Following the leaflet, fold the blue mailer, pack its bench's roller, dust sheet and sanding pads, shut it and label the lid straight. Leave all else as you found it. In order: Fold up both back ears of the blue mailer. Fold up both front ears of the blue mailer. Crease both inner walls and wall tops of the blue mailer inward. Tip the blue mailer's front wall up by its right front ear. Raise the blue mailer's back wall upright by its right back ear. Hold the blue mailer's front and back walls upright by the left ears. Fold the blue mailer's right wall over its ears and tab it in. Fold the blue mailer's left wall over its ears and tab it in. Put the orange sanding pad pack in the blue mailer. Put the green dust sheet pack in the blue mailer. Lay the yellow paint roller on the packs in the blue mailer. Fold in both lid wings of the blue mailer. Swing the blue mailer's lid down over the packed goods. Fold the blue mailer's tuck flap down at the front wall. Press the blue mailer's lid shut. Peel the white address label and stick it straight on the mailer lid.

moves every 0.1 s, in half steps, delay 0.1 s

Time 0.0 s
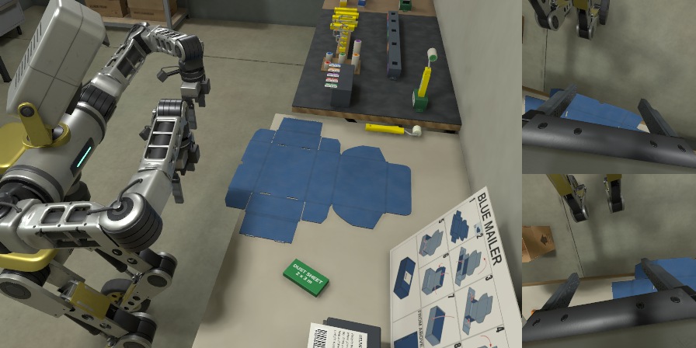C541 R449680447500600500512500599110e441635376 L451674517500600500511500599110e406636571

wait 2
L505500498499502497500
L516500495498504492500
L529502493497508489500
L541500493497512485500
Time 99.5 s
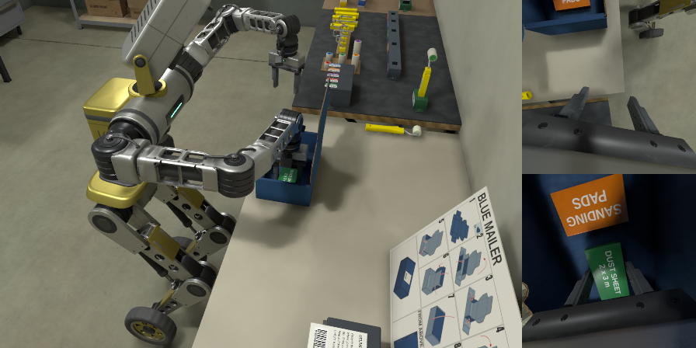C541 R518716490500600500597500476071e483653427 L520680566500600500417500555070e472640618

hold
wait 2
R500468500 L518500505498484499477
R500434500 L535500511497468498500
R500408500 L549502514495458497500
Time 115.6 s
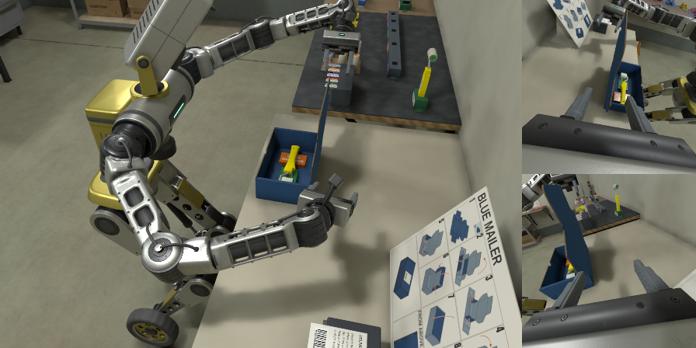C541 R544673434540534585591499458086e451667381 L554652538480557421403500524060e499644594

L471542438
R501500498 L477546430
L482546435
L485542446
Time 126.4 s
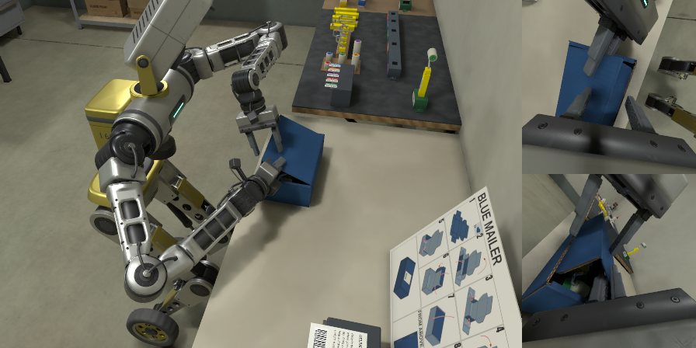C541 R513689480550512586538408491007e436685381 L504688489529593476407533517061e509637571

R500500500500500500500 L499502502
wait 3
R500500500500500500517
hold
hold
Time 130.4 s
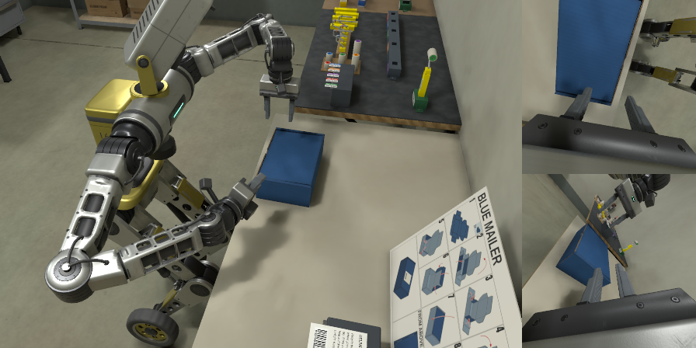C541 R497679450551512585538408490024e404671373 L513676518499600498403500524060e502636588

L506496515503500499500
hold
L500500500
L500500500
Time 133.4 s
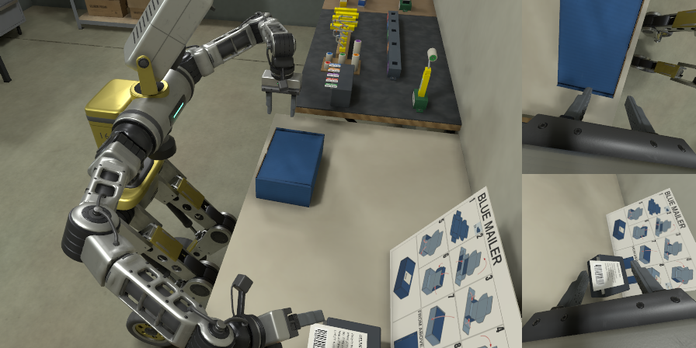C541 R518681350572554544565425485075e423638372 L514675521500600500403500524060e501636590

R497546489
R497524496
R499508497
hold
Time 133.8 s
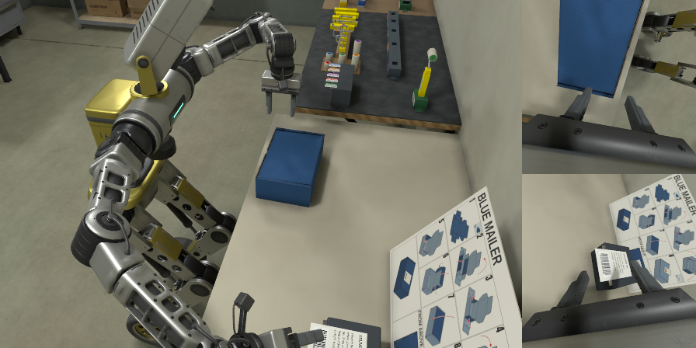C541 R518689347572554542565426484075e427641372 L514675521500600500403500524060e501636590

hold
R517514510
R535526520
R541528521
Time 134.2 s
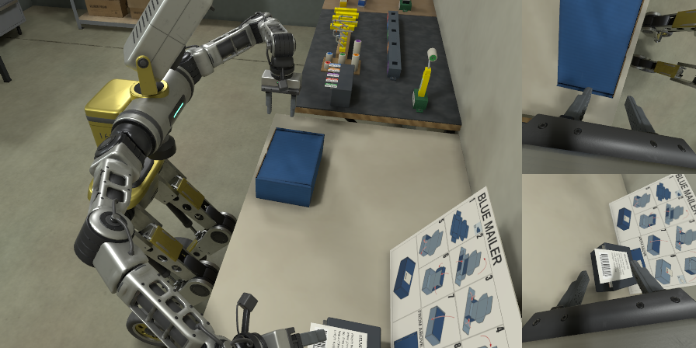C541 R520691349572554542565426484075e428641372 L514675521500600500403500524060e501636590

R534524517
R519516511
hold
hold
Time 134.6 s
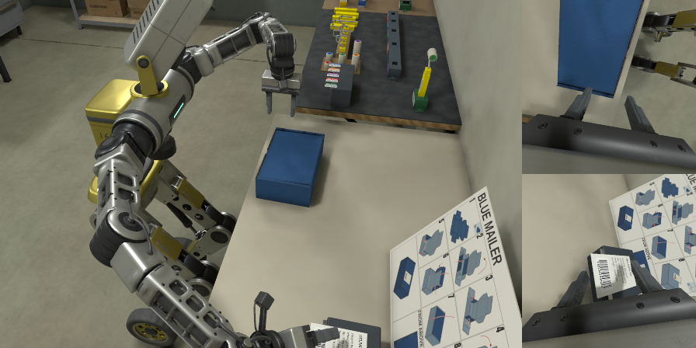C541 R526695352572555542565426484075e434643373 L514675521500600500403500524060e501636590

hold
R500500500499500502460
R500500500500500500460
R500500500500500500460
R500500500500500500460
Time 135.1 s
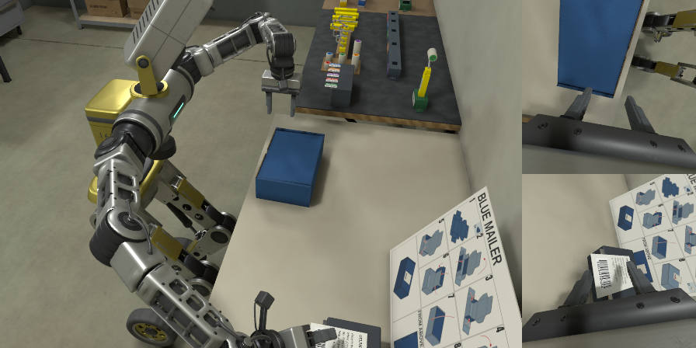C541 R526695352572555542565426485046e434643373 L514675521500600500403500524060e501636590

R500500500500500500465
hold
hold
R500500500
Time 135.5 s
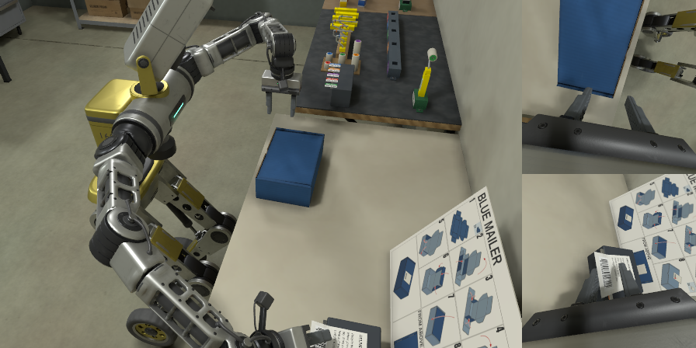C541 R526695352572555542565426484035e434643373 L514675521500600500403500524060e501636590

hold
hold
hold
hold
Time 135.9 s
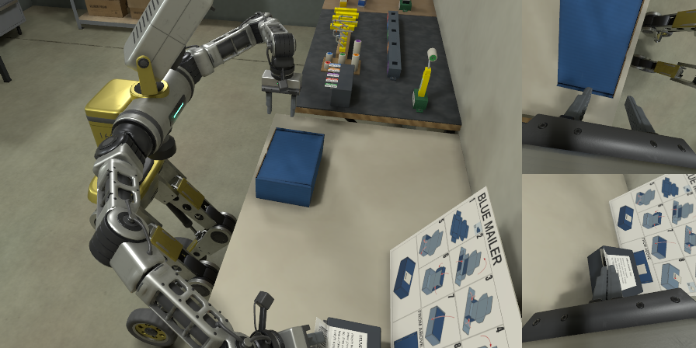C541 R526695352572555542565426484000e434643373 L514675521500600500403500524060e501636590

hold
hold
R500470500 L517506503487492499460
R503440499 L537512504470486499460
R502420501 L551516508459482500460
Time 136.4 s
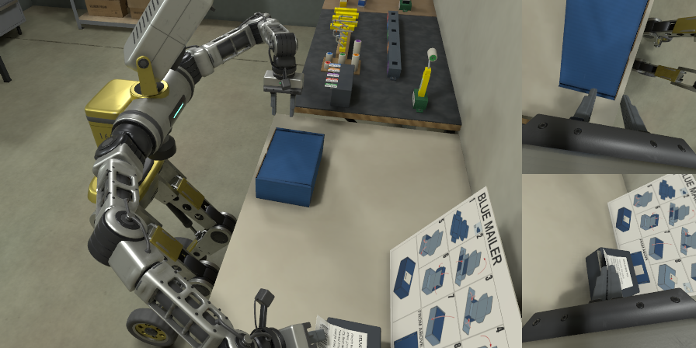C541 R526691352572555542565426484000e433642374 L516676521500600493402501520028e500637592

R502416505 L558518507452478500480
R494424527501502494500 L561520509447478500500
R484440553502506488500 L563518510447478500500
R474472575505508482500 L561514509449478501500
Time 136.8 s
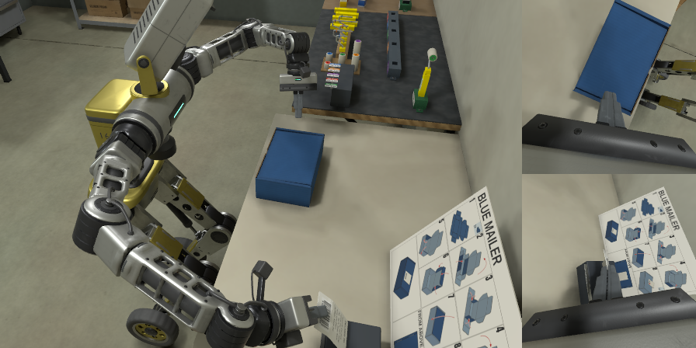C541 R525674356575552541563424483000e428634374 L529680523503590457400505503000e492647605

R472498587506506481500e394558484 L558514507452478500500
R477506579505504482500e417586488 L544510507466484499500
R483502559503502486500e441596495 L527504506479490500500
R484504549504502489500e464620503 L517502503487494499500
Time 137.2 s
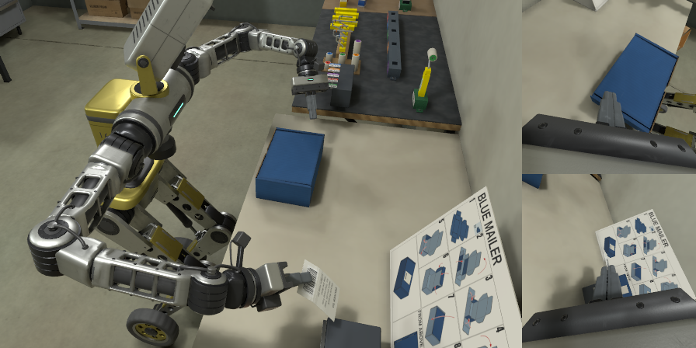C541 R520673373583540539551417477000e406645371 L540683525511573433401504488000e484654612

R487506548503502490500e475624511 L515504502487496499500
R483508559504504489500e475606520 L512502502488496500500
R474510579505506482500e460592530 L508502502
R467512592506508481500 L502500501498498499500
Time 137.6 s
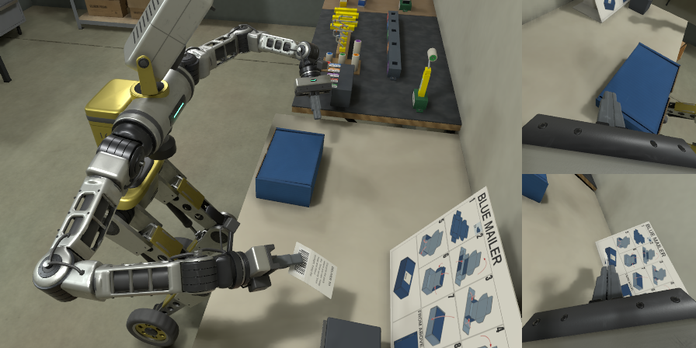C541 R516674385587531538542413473000e400670373 L543683525513567427401502484000e482656613

R467510596506508478500
R474506595505506482500
R487504593503502490500
R497502592e506492494
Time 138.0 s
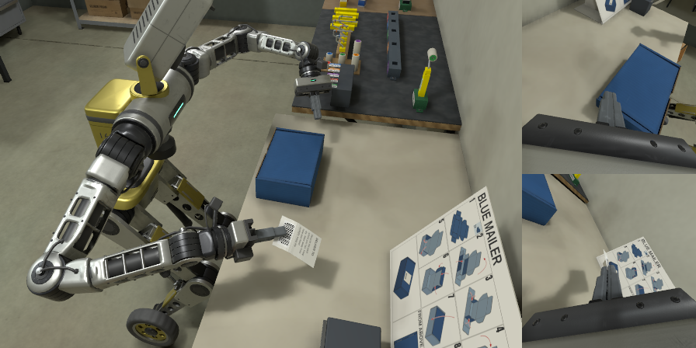C541 R510675406593517533528410467000e389682380 L543683525514566426401503484000e482656613

R507496589499496502500e534512492
R519490581499494506500
R521492576497494510500
R522492572496496511500
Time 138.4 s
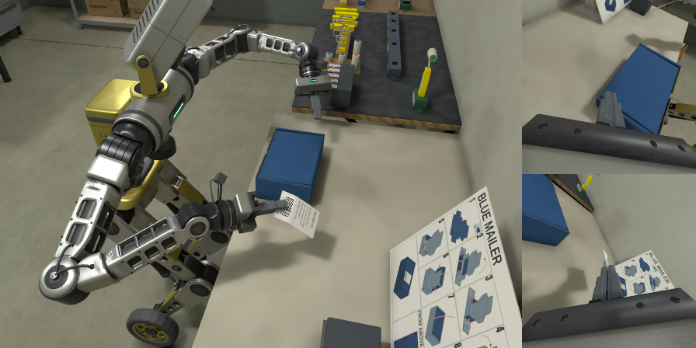C541 R512674426591519536531410469000e396682378 L543683525514566427401502484000e482656613

R521492569496496511500e586522498
R522492574496494511500e599534512
R525490585496494511500e619546530
R529488596498492512500
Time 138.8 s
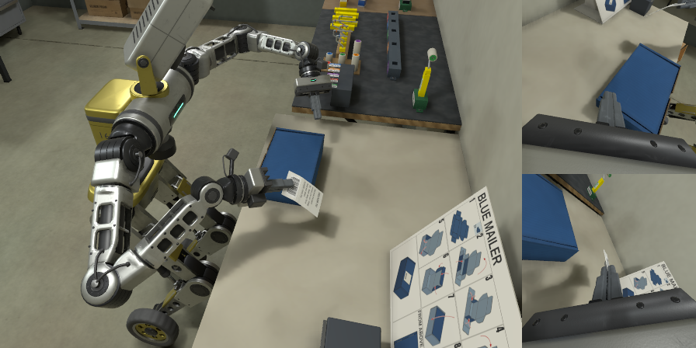C541 R517673442588528539540412473000e416688378 L543683525514566427401503484000e482656613

R528488601497492514500
R527486602494492515500
R529486603494490515500
R529486603495490513500
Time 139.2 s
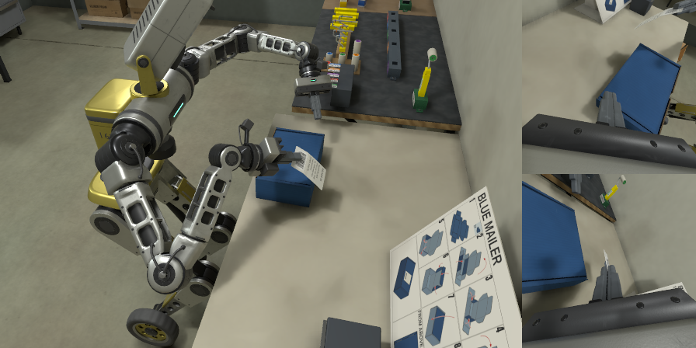C541 R524670465582538543550416479000e446694390 L543683525514566427401503484000e482656613

R527486602495492513500
R527488602495492513500
R527488602497492514500
R526488593497494514500
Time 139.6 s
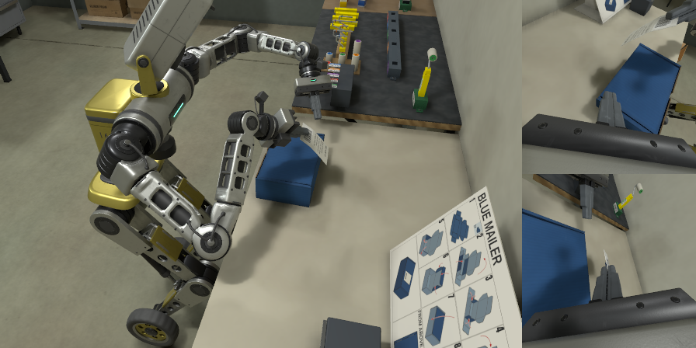C541 R530667488574548546560421486000e469688408 L543683525514566427401503484000e482656613

R521490574497494510500
R514492549499496506500
R507496525500498504500
hold
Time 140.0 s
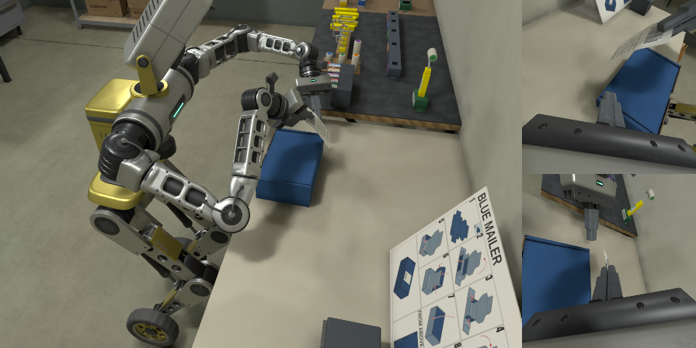C541 R534665502569555547566426490000e480681422 L543683525514566427401503484000e482656613

R500500500
hold
hold
B496500496
B485500483
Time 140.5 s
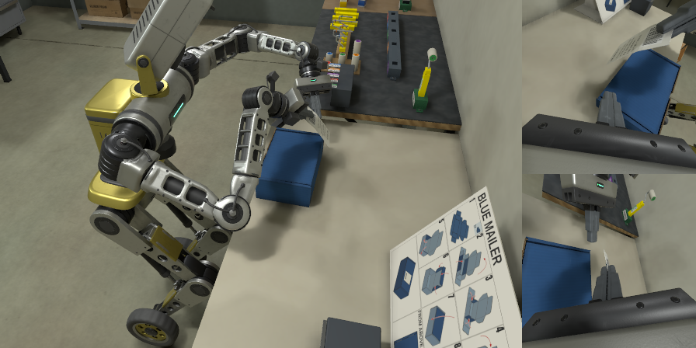C541 R534665503569555547566426490000e480681423 L543683525514566427401502484000e482656613

B471501468
R497496498 L497498498 B463501459
B465501462
B477501475
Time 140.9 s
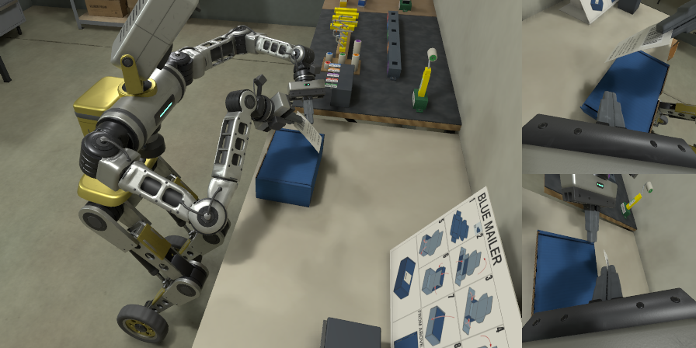C541 R523665495572555542565426484000e463681420 L534683517508566426400502492000e481656610

hold
R503504502
hold
hold
